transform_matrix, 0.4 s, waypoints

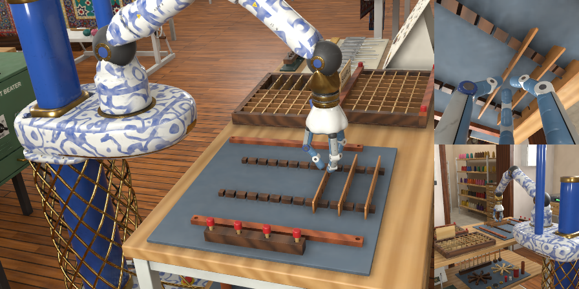R 617 -56 58, 1 -1 -100, 100 1 1, 15, tips 0 -16 147, 13 7 146, -13 8 146. Base. Camera 871 -1140 671, -39 81 -44, 92 38 -12
matrix: -0.009 1.000 0.007 0.617 1.000 0.010 -0.008 -0.056 -0.009 0.007 -1.000 0.058; gripper: 0.015; thumb: 0.000 -0.016 0.147; index: 0.013 0.007 0.146; middle: -0.013 0.008 0.146
base: 0.000 0.000 0.000

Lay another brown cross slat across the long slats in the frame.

matrix: -0.012 1.000 0.002 0.617 1.000 0.012 -0.005 -0.056 -0.005 0.002 -1.000 0.038; gripper: 0.014; middle: -0.013 0.007 0.146
base: 0.000 0.000 -0.001
